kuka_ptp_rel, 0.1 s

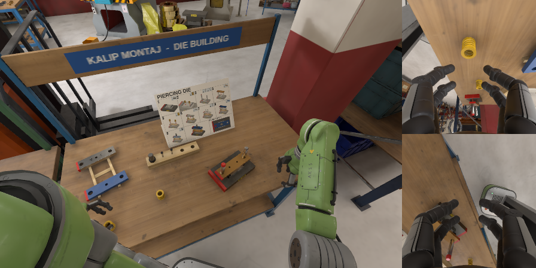R joints 3 -17 85 40 127 139 -72, 502 -221 188, 0 0 -100, -96 -27 0, 37, tips 18 -26 146, 18 27 147, -18 27 147, -18 -27 147. L joints 82 -36 69 63 99 -165 -145, 202 418 92, 30 -43 -85, 83 56 0, 52, tips 19 34 146, 18 -34 147, -18 -34 146, -18 34 147. Torso joints 841. Base. Camera 106 20 824, 63 16 -76, 25 -97 0

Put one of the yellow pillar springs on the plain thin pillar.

R: GRIP(37.4)
L: PTP_REL {A1 -0.02, A2 1.14, A3 -2.00, A4 0.68, A5 -0.75, A6 0.77, A7 -0.79}
L: GRIP(51.9)
